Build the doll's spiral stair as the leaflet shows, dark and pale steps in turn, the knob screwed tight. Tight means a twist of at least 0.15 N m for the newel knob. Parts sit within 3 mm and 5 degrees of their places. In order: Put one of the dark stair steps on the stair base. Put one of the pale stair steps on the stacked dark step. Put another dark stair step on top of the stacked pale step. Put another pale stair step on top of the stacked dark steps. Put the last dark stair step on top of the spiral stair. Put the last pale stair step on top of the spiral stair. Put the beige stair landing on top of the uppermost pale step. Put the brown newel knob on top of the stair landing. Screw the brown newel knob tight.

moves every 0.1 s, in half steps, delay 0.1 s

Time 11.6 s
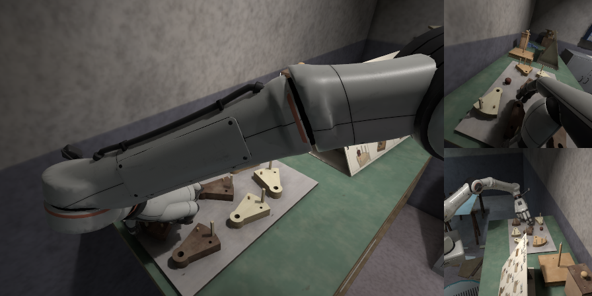C535 R468618354478593528576499564113t522500677i534633678m509633678r486557594l470555584e557526305

Rt500506500i500496500m500496500
Rt500510500i500497500m500496499r500500499l500501499
Rt501525499i499490500m500490499r500501496l501501497
Rt502540496i498480500m500481498r500500496l501501496
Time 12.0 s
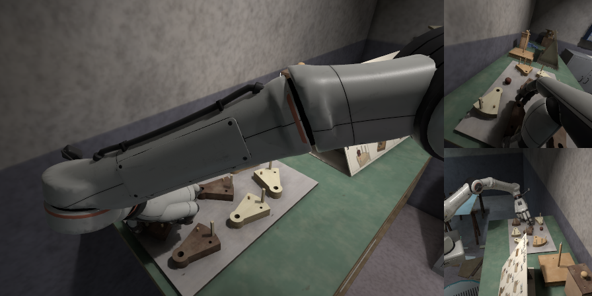C535 R468618354478593528576499564096t522508677i534626678m509625678r486557593l470555584e557526305

Rt502540495i498479499m500480497r500500496l501501496
Ri497477499m501479497r500500496l501501496
Rt502535496i497479499m501482498r500501496
Rt502531496i497481499m501484498r500501496l500501497
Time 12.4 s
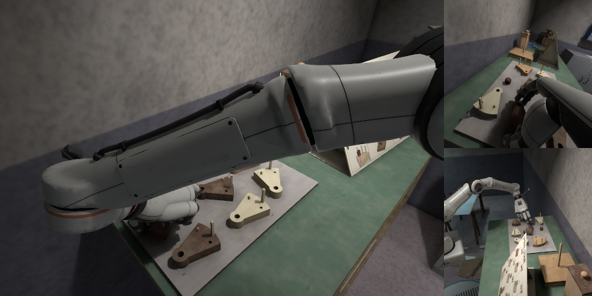C535 R468618354478594527576499564090t522512677i535624678m507622677r486557588l470557579e557526305

Rt501528497i497485499m501487498r500501496l500501497
R503492500t501525498i497486500m501488499r500501496l500501497
R501466502t501523498i497487500m502489499r500501496l500501497
R501434502t501521499m502490499l500501497
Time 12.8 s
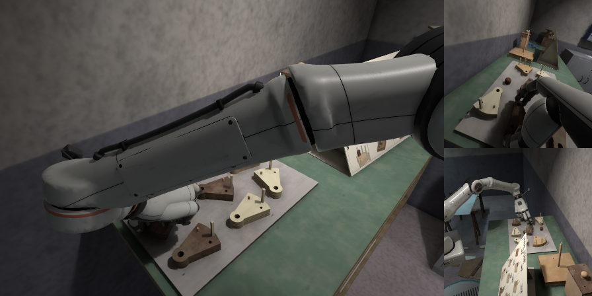C535 R468618354478594527576499564090t522512677i535624678m507622678r486558583l469558575e558525305

R503406500t501520499i497487500m502491499r499502498
R503404500i497488500
R501438502r499502499
R501478502t501522499i497487500m501490499
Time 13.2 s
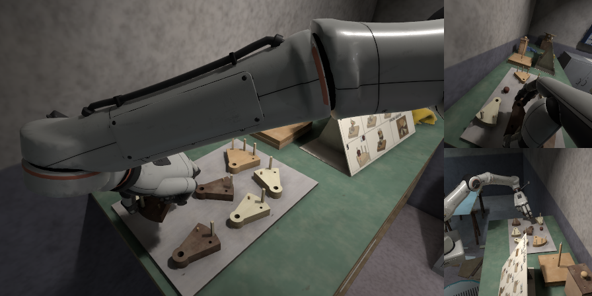C535 R468603354477593527576500565090t522511677i535624678m508622678r486560580l469559572e561519305

hold
hold
hold
R533482532
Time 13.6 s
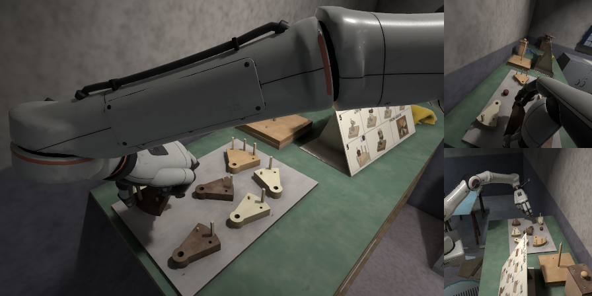C535 R467598354478594527576499564090t522511677i535624678m508622678r485561579l469559572e561519305

R561464566t501523499i497486500
R576452580497500500500m502490499
R576454574t501524498
R575456573499498498500
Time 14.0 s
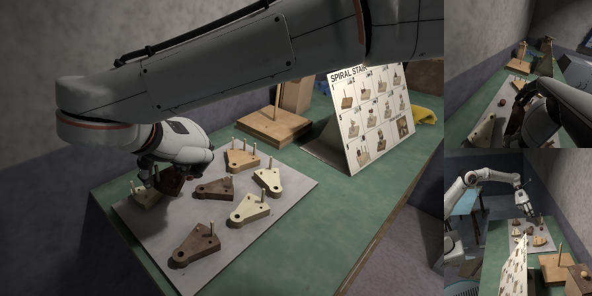C535 R477592365477594527576500565090t522511677i535624678m508622678r485561579l469559572e569507309

R575456573500498497500t502525498m502489499
R575458573499498496500
R575458576499498496500
R575460576500498497500
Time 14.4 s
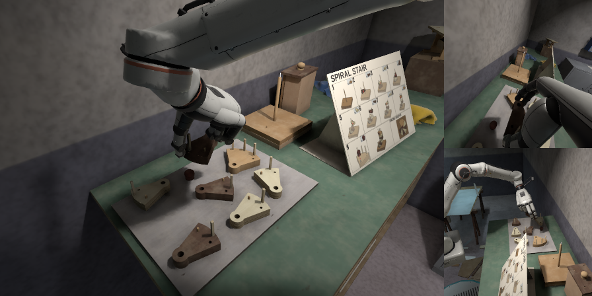C535 R493584381478594526575500567090t522511677i535624678m508622678r485561579l469559572e582495314

R575460576500496497500t501523498
R575460576500496497500
R573462577499496498500
R573464577500496500500
